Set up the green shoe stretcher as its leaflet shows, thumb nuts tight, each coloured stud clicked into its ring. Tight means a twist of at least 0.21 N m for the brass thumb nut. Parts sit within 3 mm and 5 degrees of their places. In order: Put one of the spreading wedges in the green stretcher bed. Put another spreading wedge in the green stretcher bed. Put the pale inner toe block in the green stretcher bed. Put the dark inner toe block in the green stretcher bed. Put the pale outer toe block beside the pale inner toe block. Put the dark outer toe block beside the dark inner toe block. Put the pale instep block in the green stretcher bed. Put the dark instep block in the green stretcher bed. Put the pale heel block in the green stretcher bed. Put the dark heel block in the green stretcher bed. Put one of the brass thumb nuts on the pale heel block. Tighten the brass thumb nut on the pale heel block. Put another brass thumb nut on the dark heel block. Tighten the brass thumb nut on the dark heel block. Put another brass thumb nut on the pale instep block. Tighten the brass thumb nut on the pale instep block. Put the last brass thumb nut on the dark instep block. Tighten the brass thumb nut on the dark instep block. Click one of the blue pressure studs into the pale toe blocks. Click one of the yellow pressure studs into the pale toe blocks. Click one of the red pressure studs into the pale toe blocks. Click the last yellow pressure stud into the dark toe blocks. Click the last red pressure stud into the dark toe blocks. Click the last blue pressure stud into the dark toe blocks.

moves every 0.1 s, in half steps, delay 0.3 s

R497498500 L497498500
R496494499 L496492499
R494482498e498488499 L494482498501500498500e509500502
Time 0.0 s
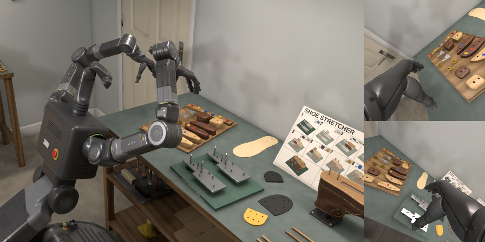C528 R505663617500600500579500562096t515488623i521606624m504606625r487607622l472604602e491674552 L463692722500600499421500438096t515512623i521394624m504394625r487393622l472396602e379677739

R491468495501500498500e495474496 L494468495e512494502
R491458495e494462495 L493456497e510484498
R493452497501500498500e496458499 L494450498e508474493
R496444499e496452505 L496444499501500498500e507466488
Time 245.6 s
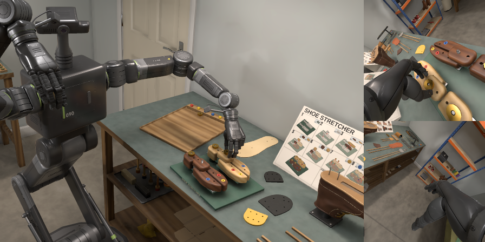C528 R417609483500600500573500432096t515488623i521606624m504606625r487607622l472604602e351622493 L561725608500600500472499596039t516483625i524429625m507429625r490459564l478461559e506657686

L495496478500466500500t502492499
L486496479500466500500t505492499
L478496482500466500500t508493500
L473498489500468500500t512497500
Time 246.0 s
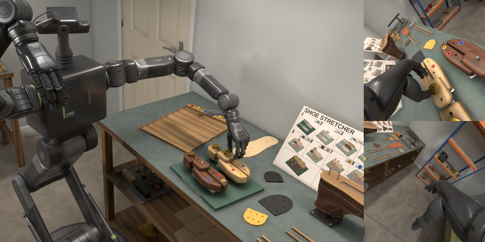C528 R417609483500600500573500432096t515488623i521606624m504606625r487607622l472604602e351622493 L565725606500600500451500587038t511481624i524429625m507429625r490459566l478461560e506656684

L473500499500466500500t512504502
L478502511500466500500t509508502
L485500519500466500500t504510502
L494498526498470499500t501509501
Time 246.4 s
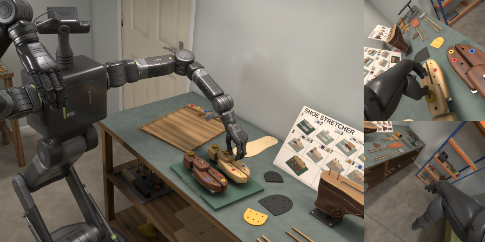C528 R418609482500600500573500432096t515488623i521606624m504606625r487607622l472604602e351622493 L563725602500600500433500575024t512468622i524429625m507429625r490460566l478461560e507654684

L500498528500482500500t498507501
L507500529t495506501
L514500527t492505501
L522500523501500498500t490502500
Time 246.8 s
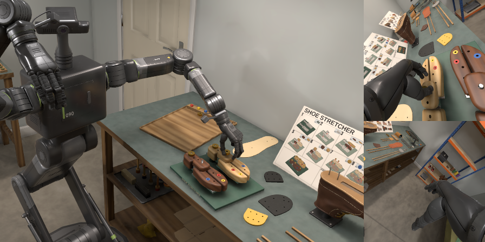C528 R417609482500600500573500432096t515488623i521606624m504606625r487607622l472604602e351622493 L560725606500600499418501557033t524476624i524429625m507429625r490460566l478461560e505655688

L527500514t489497499
L527500501t491493499
L521498486t495491499
L510498478t499493499
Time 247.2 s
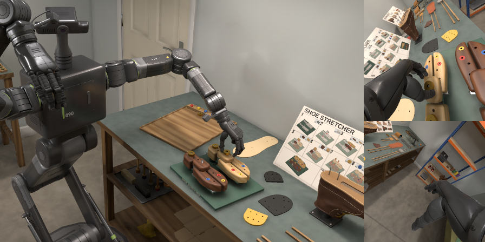C528 R417609482500600500573500432096t515488623i521606624m504606625r487607622l472604602e351622493 L562725610500600500417500555043t520487625i524429625m507429625r490460566l478461560e504655689

L501496473t502493499
L490498471t503496500e511492480
L481496472t507497500e507490485
L473496476t510499501
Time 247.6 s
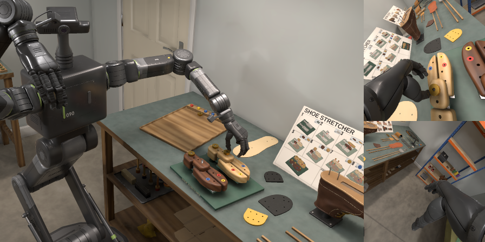C528 R417609483500600500573500432096t515488623i521606624m504606625r487607622l472604602e351622493 L567726608500600500417500555035t508479624i524429625m507429625r490460566l478461560e506655685

L467498484t513503502
L465498495t513509503
L472502513t510512503
L483500525t504513502
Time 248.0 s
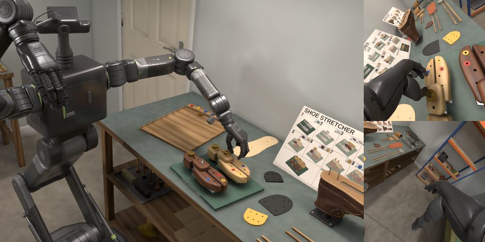C528 R418609483500600500573500432096t515488623i521606624m504606625r487607622l472604602e351622493 L565725604501600500417501556024t509467622i524429625m507429625r490460566l478461560e507654683

L496500530t500511501
L507498529t498507501
L516500525t494504500
L521498519t493500500
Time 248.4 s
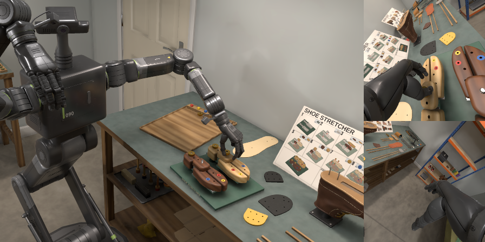C528 R417609482500600500573500432096t515488623i521606624m504606625r487607622l472604602e351622493 L560725605500600500417500555033t522477625i524429625m507429625r490460566l478461560e505654686

L525498510t492496500
L526498500t492492499
L520498488t495490499
L513498477t497489499
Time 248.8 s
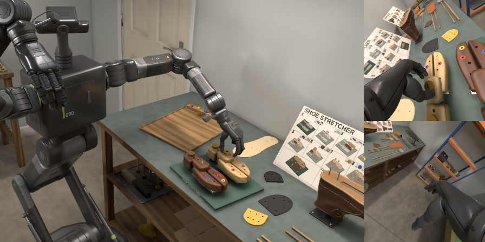C528 R417609483500600500573500432096t515488623i521606624m504606625r487607622l472604602e351622493 L562726610500600500417500555044t521488625i524429625m507429625r490460566l478461560e504655689

L503498471t501490499
R497500497 L491496470t504492499
L480496471t507493500
L473496473t510497500
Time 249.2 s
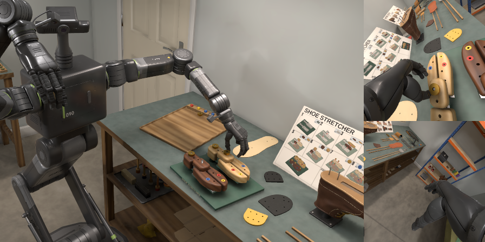C528 R417609483500600500573500432096t515488623i521606624m504606625r487607622l472604602e351622493 L567726609500600500417500555037t509481624i524429625m507429625r490460566l478461560e506655685

L468498482t512503502
L467500496t511509502
L474500513t507511502
L484500523t503512502
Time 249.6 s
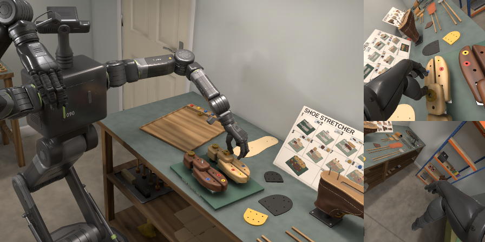C528 R418609483500600500573500432096t515488623i521606624m504606625r487607622l472604602e351622493 L565725604501600500417500556024t509467622i524429625m507429625r490460566l478461560e507654684

L495500529t499510502
L499500530t496508501
L490500528t493506501
L483498525t491502500
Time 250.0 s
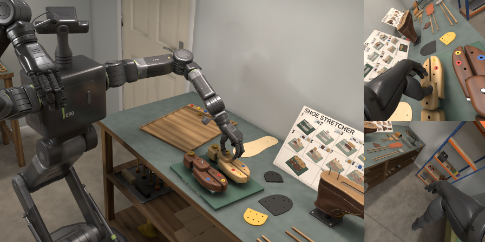C528 R417609482500600500573500432096t515488623i521606624m504606625r487607622l472604602e351622493 L560726605500600500417500556032t523476624i524429625m507429625r490460566l478461560e505655687

Lt494498500
L492498504t497496499
Lt499496499
hold
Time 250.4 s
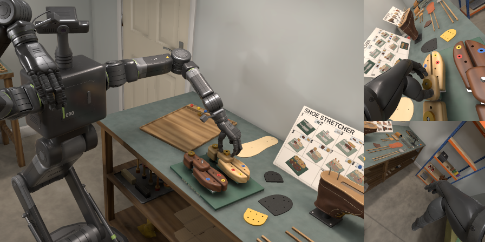C528 R417609483500600500573500432096t515488623i521606624m504606625r487607622l472604602e351622493 L558726611500600500417500555039t516483625i524429625m507429625r490460566l478461560e502656692

L498498499
L503496497t500499500
L509496492
L519498495e510492485
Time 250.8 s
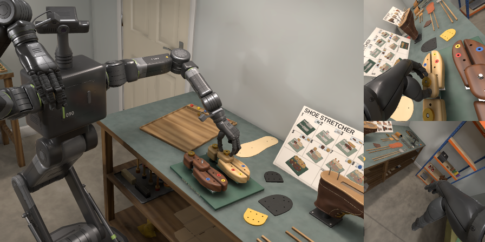C528 R417609483500600500573500432096t515488623i521606624m504606625r487607622l472604602e351622493 L558726611500600500417500555035t515479624i524429625m507429625r490460566l478461560e502656692

L527498501e509490489
L532498505
L529498503
L525498492t500492499
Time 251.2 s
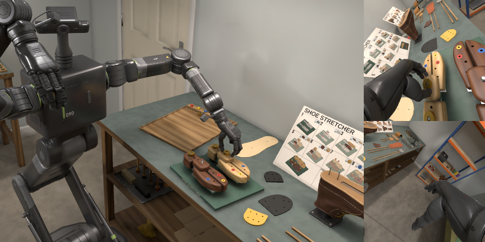C528 R417609483500600500573500432096t515488623i521606624m504606625r487607622l472604602e351622493 L560726610500600500417500555038t515481625i524429625m507429625r490460566l478461560e504655689

L518498481t501491499
L509498473t502491499
L497496469t504491500
L485496467t507492500
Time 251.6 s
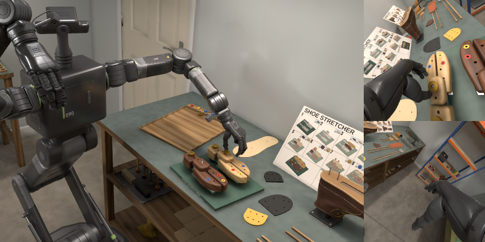C528 R417609483500600500573500432096t515488623i521606624m504606625r487607622l472604602e351622493 L565726611500600500417500555040t513484625i524429625m507429625r490460566l478461560e505655688

L475496470t510495500
L469498478t512500501
L466500491t511507502
L471500507t507509502
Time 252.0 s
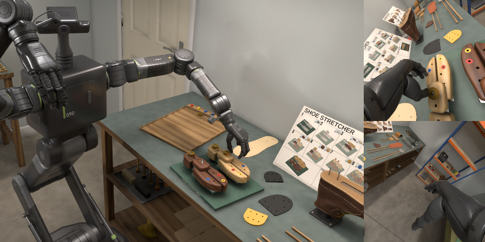C528 R418609483500600500573500432096t515488623i521606624m504606625r487607622l472604602e351622493 L566726606500600500417500556026t508470623i524429625m507429625r490460566l478461560e507654684

L478500518t503510502
L491498524t498508501
L500500528t496506500
L496498527t494504500
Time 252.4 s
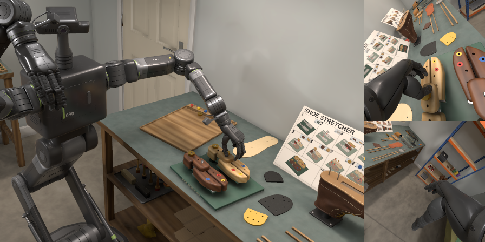C528 R417610482500600500573500432096t515488623i521606624m504606625r487607622l472604602e351622493 L561726604500600500417500556029t521472624i524429625m507429625r490460566l478461560e506654685

L486498524t492502500
L483498517t491499500
Lt497498500
Lt499497500
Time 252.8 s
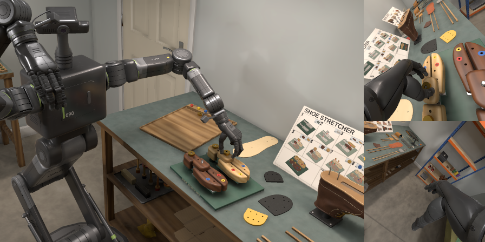C528 R417609482500600500573500432096t515488623i521606624m504606625r487607622l472604602e351622493 L559726609500600500417500555038t519482625i524429625m507429625r490460566l478461560e503656690

Lt501498500
hold
hold
L498496499500464500500t500498500i500501500m499501500
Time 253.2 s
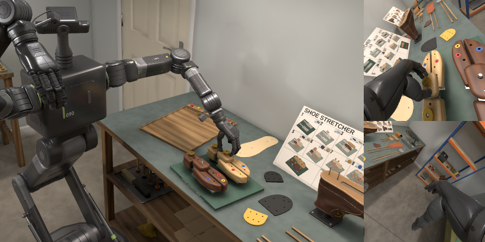C528 R417609483500600500573500432096t515488623i521606624m504606625r487607622l472604602e351622493 L558726611500600500417500555036t514480625i524429625m507429625r490460566l478461560e502656692

L498496499500426500500
L500496497500400500500
L500498497500390500500e538488425
L500498497501384498500
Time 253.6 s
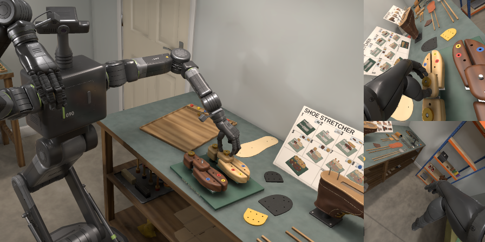C528 R417609483500600500573500432096t515488623i521606624m504606625r487607622l472604602e351622493 L558726611500600500410500543034t515478625i524429625m506429625r490460566l478461560e504656689

L501496498501382498500e537486396
L500498500501382498500
L500496500501382498500
L497500500500384500500e518512401
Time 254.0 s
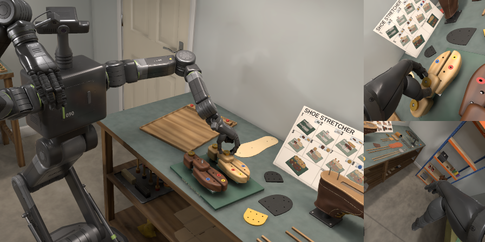C528 R417609483500600500573500432096t515488623i521606624m504606625r487607622l472604602e351622493 L558726610499600500402499480033t515477625i524429625m506429625r490460566l478461560e509654678

L497498500500384500500
L499498502502384501500
L499498502502382501500
L499498502500384500500e498524426
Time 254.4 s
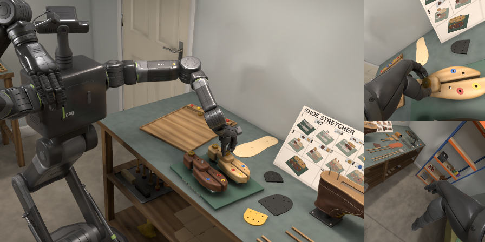C528 R417609482500600500573500432096t515488623i521606624m504606625r487607622l472604602e351622493 L558726610500600499447500415033t515477625i524429625m506429625r490460566l478461560e514655658

L499498502500386500500e494512428
L500498503501412498500
L499496502501456498500
L497498503500488500500
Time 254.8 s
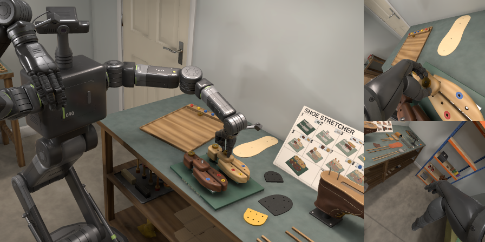C528 R417610482500600500573500432096t515488623i521606624m504606625r487607622l472604602e351622493 L558726610500600500524500403033t515477625i524429625m506429625r490460566l478461560e515660642

hold
hold
hold
Lt500499500
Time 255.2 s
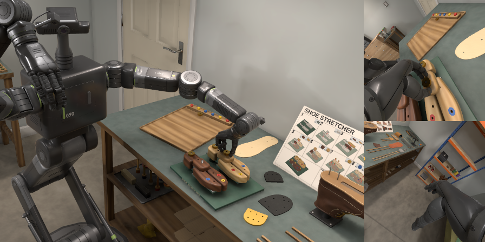C528 R417609482500600500573500432096t515488623i521606624m504606625r487607622l472604602e351622493 L558726610500600500559500420033t515477625i524429625m506429625r490460566l478461560e514661635

Lt500494500i500505500m500505500
hold
Lt500494500i500505500m500505500
Lt500499499i500505500m500505500
Li500505500m501500500
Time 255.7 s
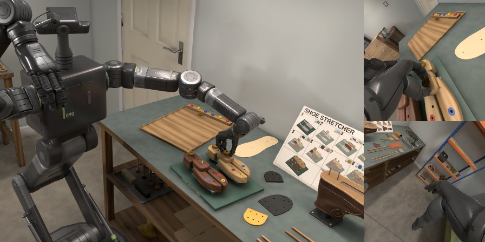C528 R417609482500600500573500432096t515488623i521606624m504606625r487607622l472604602e351622493 L558726610500600500559500419028t515474625i524432625m506432625r490460566l478461560e514661636

Lt501491498i499503499m500503499
Lt502478494i498507497m500508496r500499498l501499498
Lt503468488i498512495m499513494r500500497
L499496502500526500500t502476492i498510497m500510496l501500497
L499496502500568500500r500500497l501500497e502472535
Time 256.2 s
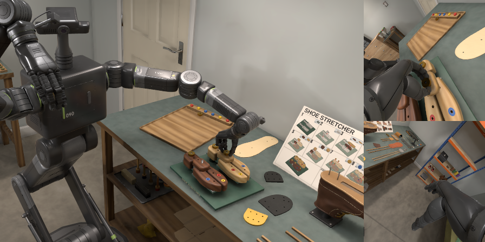C528 R417609482500600500573500432096t515488623i521606624m504606625r487607622l472604602e351622493 L558726610500600500559500419022t515473624i524436625m506435625r490460565l479461559e514661635

L496496502500600500500t501478493r500500497
L496496502500610500500m499511496r500500497l500500498
L497496503500610500500t502475491i499511496m499512495r500500497l500500498e500464567
L497498503500612500500t502472490i499513496m499513495l500500498
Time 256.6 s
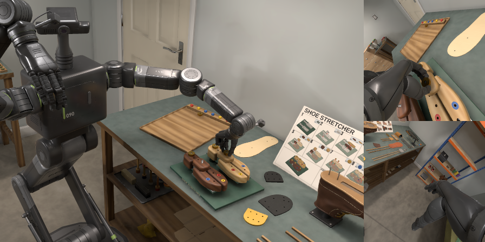C528 R417609482500600500573500432096t515488623i521606624m504606625r487607622l472604602e351622493 L558726610500600500534500406021t516471624i523436625m506435625r490460562l479461556e515659638

L497498503500612500500t502469488i498514495m500514494r500499497l500499498
L497496503500610500500l500499498
L497498503500610500500e486490591
L497498503500610500500r499499499l500499499
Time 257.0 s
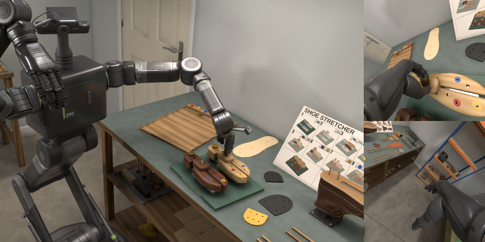C528 R417609482500600500573500432096t515488623i521606624m504606625r487607622l472604602e351622493 L558726610500600500459500409020t516471624i524436625m505435625r490460559l479461553e515652651

L497498503500612500500
L499498504500612500500
L499498504500610500500t501470488r500499499l500499499
L499498504500604500500
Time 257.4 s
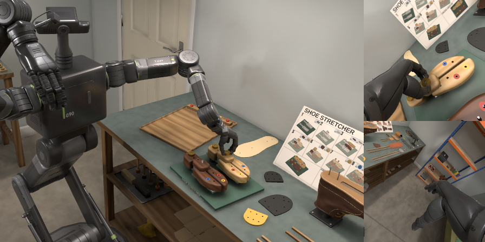C528 R417609482500600500573500432096t515488623i521606624m504606625r487607622l472604602e351622493 L558726610500600500408500462020t516471624i524436625m506435625r490459557l478459552e512650669

L499498504500596500500
L499498504499584502500
L499498504499576502500
L501498506499572502500
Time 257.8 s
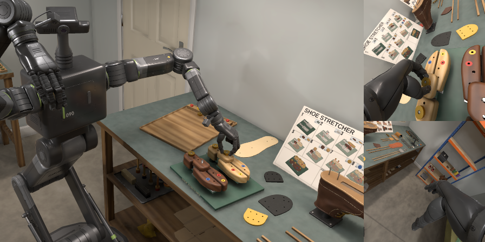C528 R417609483500600500573500432096t515488623i521606624m504606625r487607622l472604602e351622493 L557726610500600501409499541020t516470624i524436625m506435625r490458556l478458551e504654689

L502498504498570499500
L502498504500568500500
L502498504500568500500e508514486
Re503504500 L503498503499574502500e514524476
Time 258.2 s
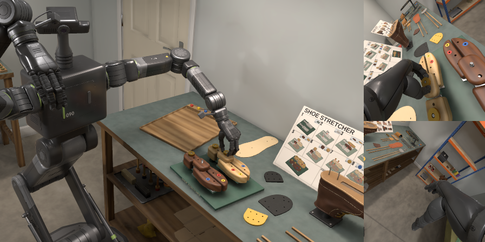C528 R417609482500600500573500432096t515488623i521606624m504606625r487607622l472604602e351622493 L557726610500600501436499577020t516470624i524436625m506435625r490458556l478458551e502655692

L502498501499580502500t498471488m500515493r500499500e522534464
L500498500499572502500
L496498499499542502500t499472489i498518494m500513494
L493496499
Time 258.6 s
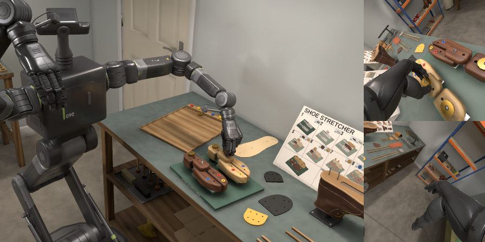C528 R417609482500600500573500432096t515488623i521606624m504606625r487607622l472604602e352623493 L558726611501600501479500598020t517470624i523434625m506436625r490458556l478458551e503658690

hold
hold
L494498501502528501500
L494498501502550501500
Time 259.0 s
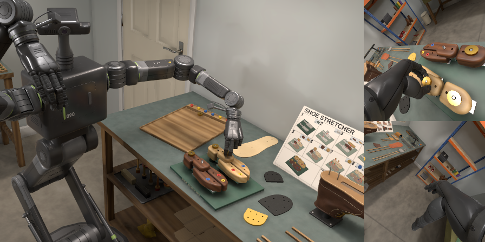C528 R418609483500600500573500432096t515488623i521606624m504606625r487607622l472604602e352622493 L559726611500600499504501600019t516470624i523433625m506437624r490457556l478458551e506661685

L494498501502544501500
Lt497472489m500511495
L493496502500506500500
hold
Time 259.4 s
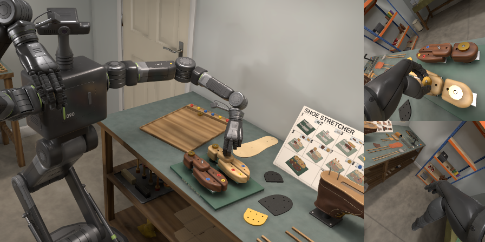C528 R417609482500600500573500432096t515488623i521606624m504606625r487607622l472604602e352623493 L559726610500600500524500597019t517470624i523433625m506438624r490457556l478458551e508662681

hold
L493498502502528501500
L493498502502552501500
L493498502502546501500t495472489i498519494
